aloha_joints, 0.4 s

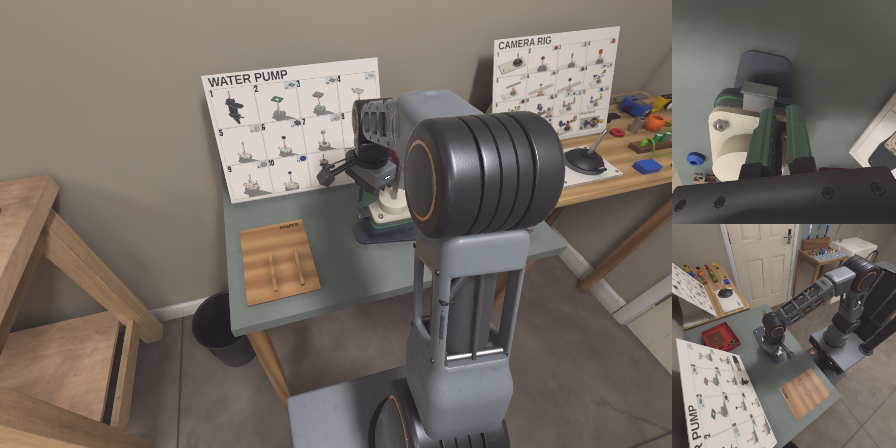R joints 6 17 101 0 61 60, 498 -46 97, 0 0 -100, 91 40 0, 9. Torso joints 424. Base. Head -14 49. Camera 16 147 590, 64 -16 -75, -25 -97 0
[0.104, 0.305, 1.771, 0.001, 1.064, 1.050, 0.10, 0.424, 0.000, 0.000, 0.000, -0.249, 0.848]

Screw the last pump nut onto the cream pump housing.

[0.105, 0.346, 1.713, 0.001, 1.084, 2.009, 0.00, 0.424, 0.000, 0.000, 0.000, -0.249, 0.848]
